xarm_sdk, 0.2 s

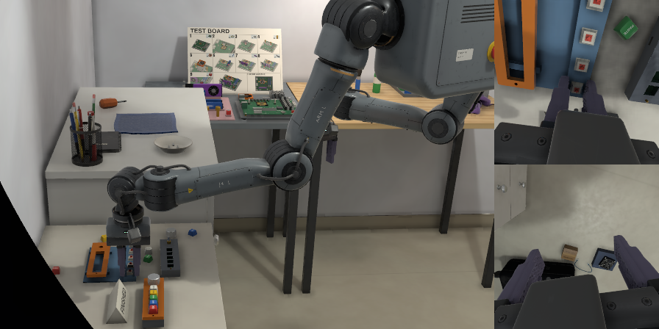R 463 -26 875, 0 0 -100, 0 -100 0, 94. L 216 690 825, 0 0 -100, -42 -91 0, 21. Base. Camera -1063 1198 1641, 78 -50 -37, -52 -85 4
right.set_servo_cartesian([462.8, -25.9, 875.2, -180.0, 0.0, 0.0])
right.set_gripper_position(850)
left.set_servo_cartesian([216.0, 689.9, 825.0, -180.0, 0.0, -24.8])
left.set_gripper_position(193)
base.move(0.0, 0.0, 0.0)

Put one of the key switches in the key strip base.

right.set_servo_cartesian([462.6, -26.3, 875.2, -180.0, 0.0, 0.0])
left.set_servo_cartesian([215.6, 689.1, 825.9, -180.0, 0.0, -24.8])
left.set_gripper_position(192)
base.move(0.1, -0.1, 0.0)
